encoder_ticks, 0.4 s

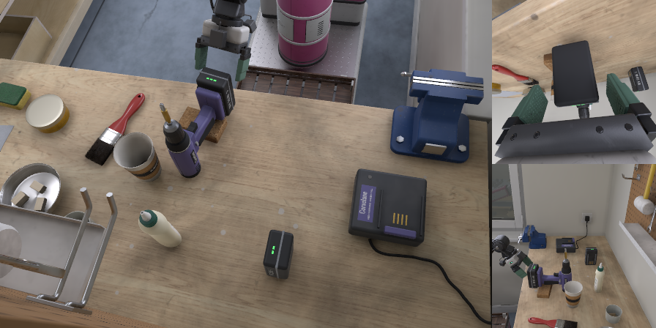R joints 6 110 34 78 -3 -71 4, 664 -89 1002, 63 -11 -77, 18 98 0, 94. Camera 1217 180 1734, -40 -19 -90, -23 97 -10
2121,3300,34,78,2019,1244,2094,94

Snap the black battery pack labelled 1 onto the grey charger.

2121,3315,32,76,2019,1230,2094,94
